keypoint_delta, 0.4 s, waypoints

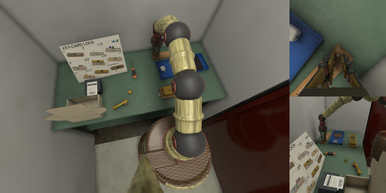R 98 896 782, 0 100 0, -83 0 56, 18. Base. Camera 939, 0 92 38, 100 0 0

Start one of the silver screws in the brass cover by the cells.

R500500499485501512515501492 B500500501
